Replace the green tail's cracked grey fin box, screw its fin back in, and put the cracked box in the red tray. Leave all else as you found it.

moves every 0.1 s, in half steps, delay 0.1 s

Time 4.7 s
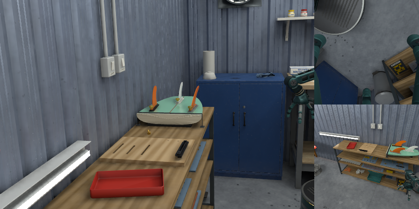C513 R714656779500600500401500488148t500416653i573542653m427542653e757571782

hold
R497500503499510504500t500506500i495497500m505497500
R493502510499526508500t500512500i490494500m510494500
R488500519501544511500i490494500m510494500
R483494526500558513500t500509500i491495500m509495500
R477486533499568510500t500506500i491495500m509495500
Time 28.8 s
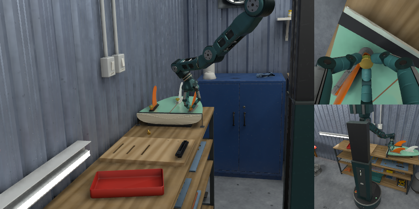C513 R541621746497600502401497513020t500482651i515509651m484509651e570546702

R499498504501390496500
R501498504501390498500
R499498504501390498500
R499498502501390498500i488492493
R499498502500390500500
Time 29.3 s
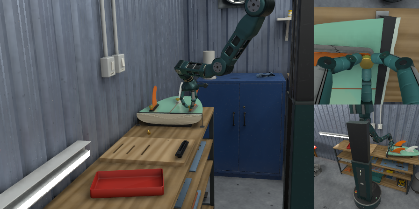C513 R541621746500600500447500415020t500482651i515509651m484509651e582562686

R499498502500390500500
R499498502502394501500t500507497i491494495m509494495
R499498502501412503500t500502499i497498499m503498499
R499498502501434503500t500499500i501500500m499500500
R499498502500464500500t500498500i501501500
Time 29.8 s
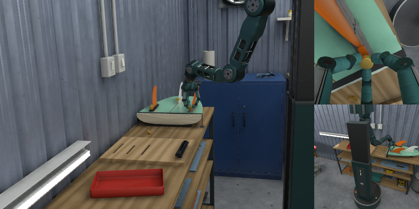C513 R541621747500600500537500407021t500482651i515509652m483510652e592567681

R499500502500488500500t500498500i501501500m499501500
Rt500497500i502501499m499501499
hold
hold
hold
R501502496i501501500
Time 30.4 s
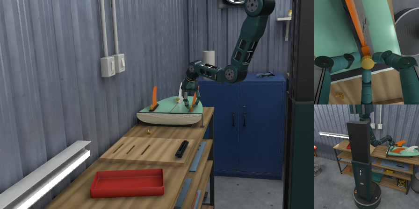C513 R541621747500600500546500411027t500478651i518511651m481511651e592567681

Rt500498501i502501501m499501501
Ri502501501
Rt500498501i502501501m498501501
hold
Rt500499500
R501500498500514500500
R501500498500538500500
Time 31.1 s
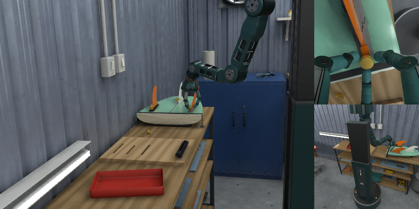C513 R541621747500600500545500411032t500476652i521512652m479512652e592567681

R500500500498566499500
R500500500500590500500
R497498501502606501500
R497498501502610501500
R497498501501610503500
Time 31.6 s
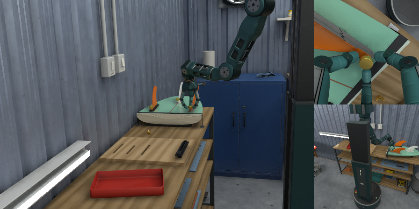C513 R541621746500600500460500408032t500475652i521512652m479512652e583563685

R500498500501610503500
R500498500499610502500
R500498500499610504500
R499500502499610504500
R499500502499608502500
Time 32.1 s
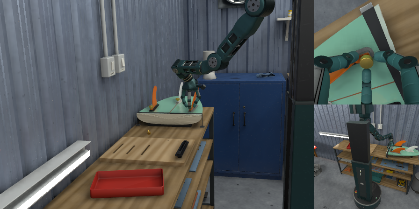C513 R541621746497600502401498489032t500475652i521512652m479512652e571550698

R500498500499608502500
R502498501497610503500
R502500501497610503500
R502500501497610503500
R502500501497610503500
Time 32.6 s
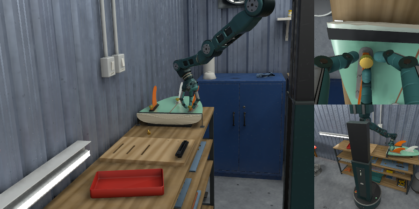C513 R541621746498600503440496580032t500475652i521512652m479512652e569537711

R501500503497610503500
R502500501497610503500
R503500499499610504500
R501500498497608503500
R501500498497608503500
